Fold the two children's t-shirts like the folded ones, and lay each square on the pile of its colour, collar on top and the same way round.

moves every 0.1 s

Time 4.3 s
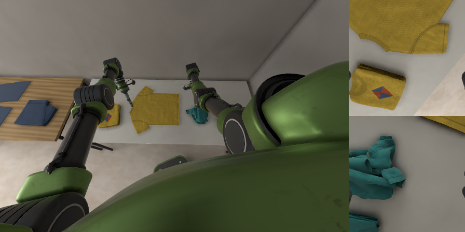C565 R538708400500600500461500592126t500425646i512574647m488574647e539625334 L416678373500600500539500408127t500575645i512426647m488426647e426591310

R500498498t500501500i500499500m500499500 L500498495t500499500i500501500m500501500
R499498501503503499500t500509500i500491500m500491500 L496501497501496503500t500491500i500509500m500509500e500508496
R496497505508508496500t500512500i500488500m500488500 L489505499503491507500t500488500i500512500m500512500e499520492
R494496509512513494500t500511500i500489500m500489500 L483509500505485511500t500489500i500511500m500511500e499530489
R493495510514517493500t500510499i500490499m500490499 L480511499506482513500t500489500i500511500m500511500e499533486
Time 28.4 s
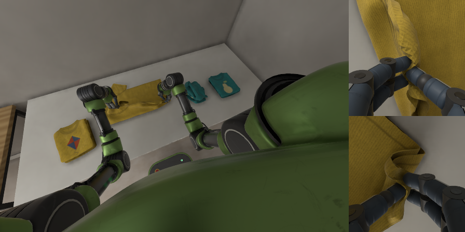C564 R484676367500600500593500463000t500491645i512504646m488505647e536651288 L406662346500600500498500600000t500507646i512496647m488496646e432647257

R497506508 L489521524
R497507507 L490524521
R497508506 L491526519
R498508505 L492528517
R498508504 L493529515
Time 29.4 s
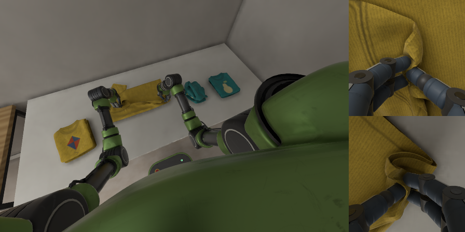C564 R482682371500600500593500463000t500491645i512504646m488505647e535650290 L400682359500600500498500600000t500507646i512496647m488496646e430645262

hold
hold
R502499497 L501497497
R504498494 L502495495
R506497491 L503494492
R506497490 L504494491
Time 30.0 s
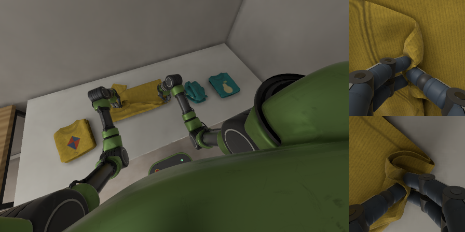C564 R483682370500600500593500463000t500491645i512504646m488505647e535651289 L401681358500600500498500600000t500507646i512496647m488496646e430645261

R506499490 L504496491
R506501491 L504500491
R506502491 L504503491
R506502492 L504505491
R504501493
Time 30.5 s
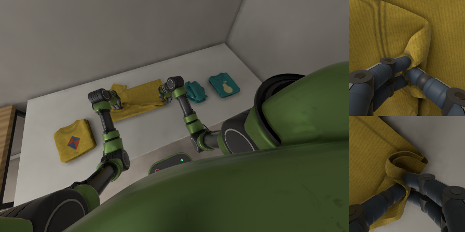C564 R485682367500600500593500463000t500491645i512504646m488505647e537652285 L402681355500600500498500600000t500507646i512496647m488496646e432647258

L502502496
R501500498
hold
hold
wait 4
L500497498
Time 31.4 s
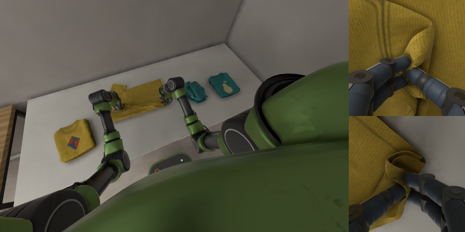C564 R486683366500600500593500463000t500491645i512504646m488505647e537652285 L403682354500600500498500600000t500507646i512496647m488496646e432647257

R501498498 L502489494
R501496497 L505479489
R502495496 L507471485
R502494496 L508467483
R502495496 L508467480
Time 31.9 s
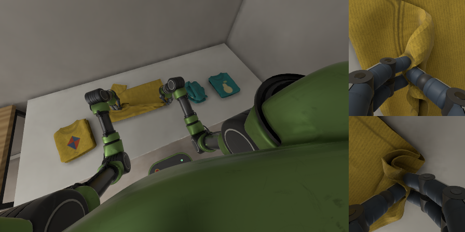C564 R486681365500600500593500463000t500491645i512504646m488505647e538652284 L405674349500600500498500600000t500507646i512496647m488496646e433648256

R502495495 L510470477
R503495494 L511472475
R503495494 L512474473
R503495493 L512477471
R503496493 L513480470
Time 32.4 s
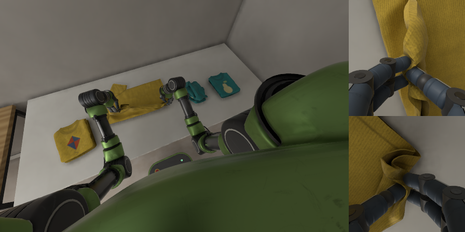C564 R487679363500600500593500463000t500491645i512504646m488505647e538652283 L409663339500600500498500600000t500507646i512496647m488496646e434649251

R503497494 L511486474
R502498495 L508492482
R500499499 L501502498
R499501502 L495510513
R498503505 L490518522
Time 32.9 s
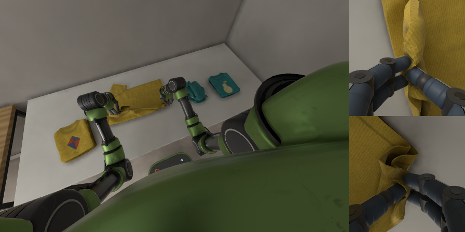C564 R487679363500600500593500463000t500491645i512504646m488505647e538652282 L410663337500600500498500600000t500507646i512496647m488496646e435650248

R498504505 L489522526
R498504505 L489524525
R498504504 L489525525
R498504504 L490527522
R498504504 L491529521
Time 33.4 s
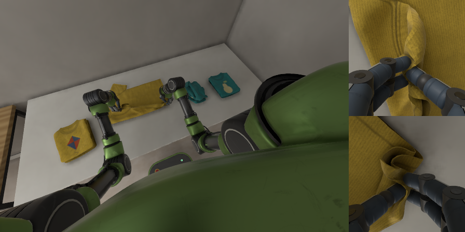C564 R486681365500600500593500463000t500491645i512504646m488505647e538652284 L406673347500600500498500600000t500507646i512496647m488496646e433649253

R498504504 L491531519
R499504504 L492530517
L494522512
R500501501
hold
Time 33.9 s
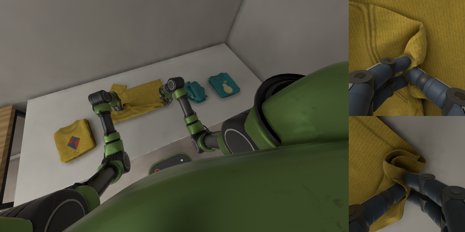C564 R486683366500600500593500463000t500491645i512504646m488505647e538652284 L403682352500600500498500600000t500507646i512496647m488496646e432647256

hold
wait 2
R499499500t500525486i500482490m500478488 L501500501t500474484i500521488
R498499500t500516491i500491494m500487492 L501499502t500484490i500511493m500509494
R497499501t500497498i500508499m500506498 L500499503t500504497i500492498m500491498
R496499501t500483500i500520500m500519499 L500498503t500517500i500480500m500479500
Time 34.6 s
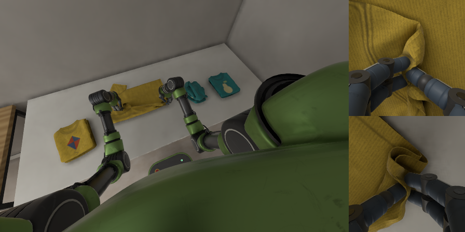C564 R485682366500600500593500463000t500491643i512507645m488508646e537652285 L403682353500600500498500600000t500508644i512494646m488494645e432647257

R496498501t500480502i500522501m500521500 L500498503t500522501i500478500m500477501
R496498500t500483502m500518501 L500498504t500519502i500481501m500481502
R496498500t500493501i500508501m500508501 L501498504t500508501i500491500m500492501
R496497500m500502500 L501497504i500497500m500498500
R496497501 L501497504
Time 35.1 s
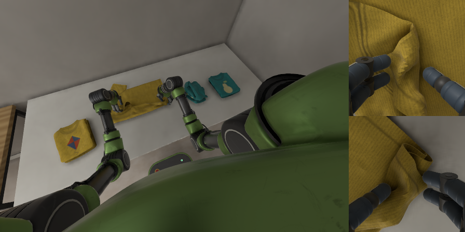C564 R483682367500600500593500463037t500472645i512527647m488526647e536651286 L403681355500600500497500600038t500528646i512473647m488473647e432647258

R496496501 L500496504m500501500
R496496501 L500496503
R496496501 L500496503
R497496501 L500496502
R498496500 L500496502
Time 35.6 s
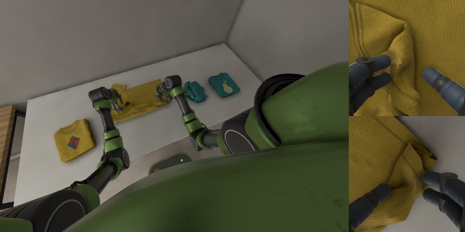C564 R482681367500600500593500463037t500472645i512527647m488526647e535651287 L403680357500600500498500600037t500527646i512473647m488474647e431646260

hold
hold
hold
hold
R500487500 L499488500
R501476501 L498478501
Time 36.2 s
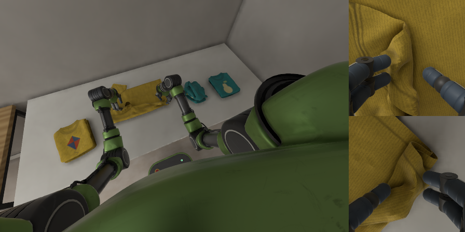C564 R481680367500600500593500463037t500472645i512527647m488526647e535651288 L403679357500600500498500600037t500527646i512473647m488474647e431646260

R503468506 L495469502
R506467511 L492468502
R508469516 L489469503
R509470519 L487470502
R510470520 L486470503
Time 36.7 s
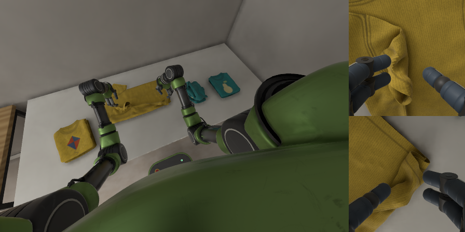C564 R483668372500600500593500463037t500472645i512527647m488526647e533649295 L400668358500600500498500600037t500527646i512473647m488474647e429643265

R510472520 L487472502
R508479514 L491479502
hold
hold
hold
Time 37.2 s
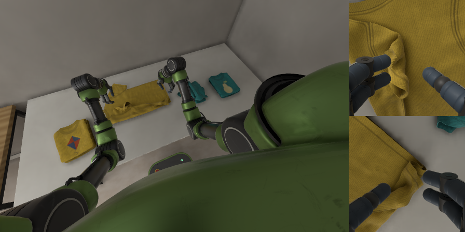C564 R486660377500600500593500463037t500472645i512527647m488526647e532646301 L396660359500600500498500600037t500527646i512473647m488474647e426641268

hold
hold
R497501496500503500500t500492500i500508500m500509500 L503500497t500508500i500492500m500492500
R494502493500506500500t500483500i500516500m500517500 L506502496t500516500i500484500m500483500
R491504490500509500500t500476500i500524500m500524500 L508503495500499500500t500524500i500476500m500476500
R491504489500510500500t500480500i500521500m500521500 L509503494t500521500i500479500m500479500
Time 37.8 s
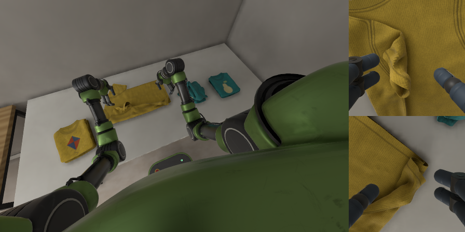C564 R484661376500600500591500458072t500454646i512544647m488544647e531647299 L398661358500600500497500600072t500545646i512456647m488457647e427641267

R491504488500510500500 L510503494
R490505488500510500500 L510503494t500506499
R490504489500510500500 L510504495500499500500
R490504489501510500500 L509503495
R491504489501510500500 L509503495
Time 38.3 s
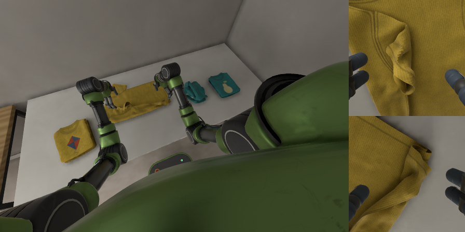C564 R480663372500600500584500446089t500446646i512553647m488553647e531648295 L401663356500600500496500600090t500554645i512447647m488448647e429643265

R491505488500510500500 L509503494500499500500
R490505488500510500500 L510503494
R490504489500510500500 L510503495500499500500
R490504489500510500500 L510503495
R491504489500510501500 L509504495
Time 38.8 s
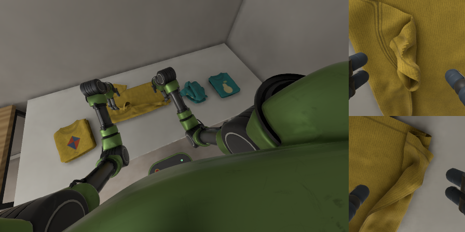C564 R477665368500600500577500436089t500446646i512553647m488553647e530649291 L405664355500600500495500600090t500554645i512447647m488448647e431644263

R492506489500510500500 L509505494500499500500
R493507490500508500500 L508506495
R495511493500506500500 L507511496
R497516496 L504517497
R499520497 L503522497
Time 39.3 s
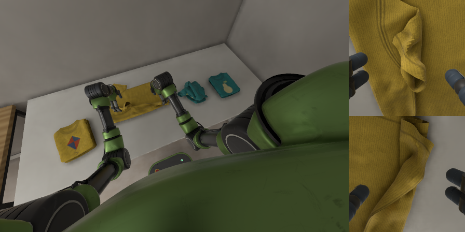C564 R474669365500600500569500428089t500446646i512553647m488553647e531650288 L408667353500600500494500600090t500554645i512447647m488447647e433646260

R499522498 L502523497
R500522497 L502523497
R500522498 L502523497
R500521498 L502524497
R500521498 L502523497
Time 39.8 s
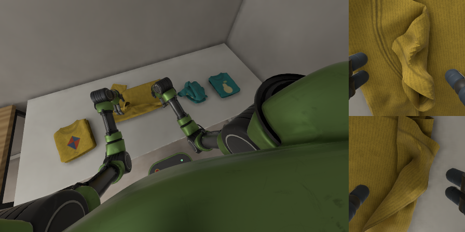C564 R474678364500600499569499428089t500446646i512553647m488553647e533651285 L408678352500600500494500600090t500554645i512447647m488447647e434648256

R500515498 L501516498
hold
hold
hold
hold
R498499506 L497500505
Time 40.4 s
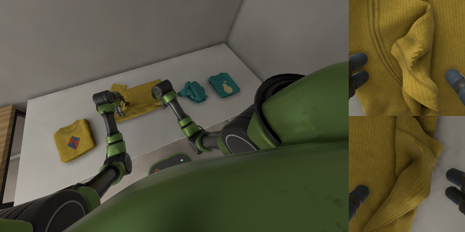C564 R474681364500600500569500428089t500446646i512553647m488553647e534651284 L408681352500600500494500600090t500554645i512447647m488447647e434648255

R496499512 L494501511
R494499518 L492501516
R493500520 L491501518
R493500519 L490500519
R494500519 L490500518
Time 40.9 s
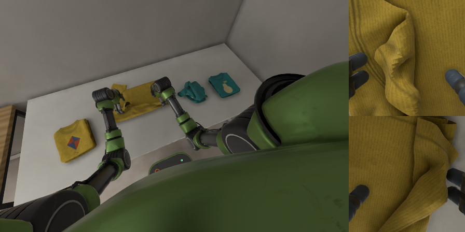C564 R471682370500600499569499428089t500446646i512553647m488553647e531650289 L405682358500600500494500600090t500554645i512447647m488447647e432646260

R495500518 L490499518
R495499519 L491499518
R494500518 L490499518
R494499519 L490499519
R494500518 L490500518
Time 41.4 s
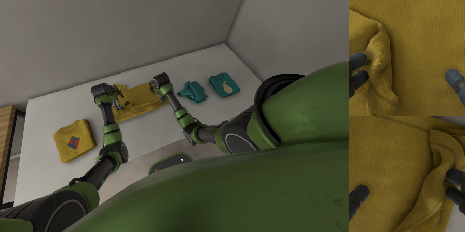C564 R469682377500600499569499428089t500446646i512553647m488553647e527648295 L401682365500600500494500600090t500554645i512447647m488447647e430642267

R494499519 L490499518
R494500518 L491499518
R494499519 L491499518
R494500518 L491499519
R494499519 L490499518
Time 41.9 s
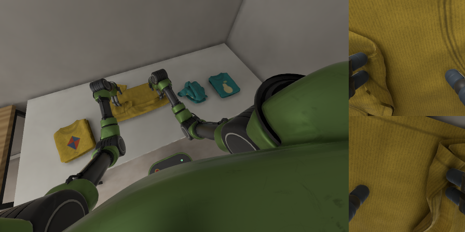C565 R467682385500600499569499428089t500446646i512553647m488553647e524644301 L398682373500600500494500600090t500554645i512447647m488447647e427637274

R495500518 L490499518
R495499518 L490499518
R495500518 L491499518
R494499519 L491499518
R494500518 L491499518
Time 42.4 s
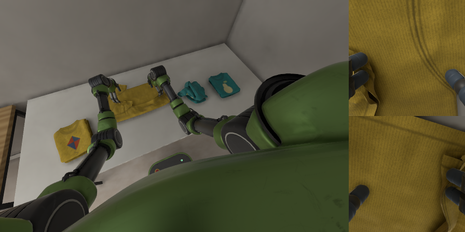C565 R464682393500600499569499428090t500446646i512553647m488553647e521641307 L394682380500600500494500600090t500554645i512447647m488447647e424631281

R494499517 L491499517
R496500512 L493498513
hold
R500499502
hold
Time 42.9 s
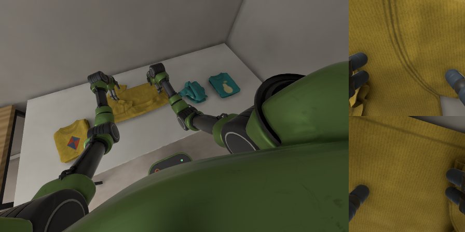C565 R463682397500600499569499428090t500446646i512553647m488553647e519638311 L391682385500600500494500600091t500554645i512447647m488447647e422627286

hold
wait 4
Lt500499500i500501500m500501500
R501495500500501500500t500509500i500492500m500491500 L500495499500499500500t500490500i500509500m500509500
R501490501500502500500t500511500i500489500m500488500 L498490500500498500500t500487500i500512500m500512500
R501486502t500511500i500489500 L497486501500497501500t500488500i500512500m500512500
